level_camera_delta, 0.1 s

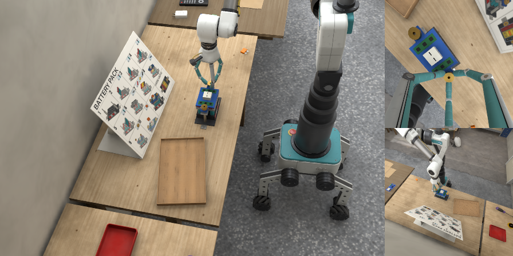R -1 1274 1215, 0 100 0, -18 0 98, 22, tips 0 -17 199, 15 9 199, -15 9 199. Base. Camera 2176, -5 79 61, 100 6 0

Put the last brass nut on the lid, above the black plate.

R500500499500484501501t500499500i501500500m499500500 B500500500
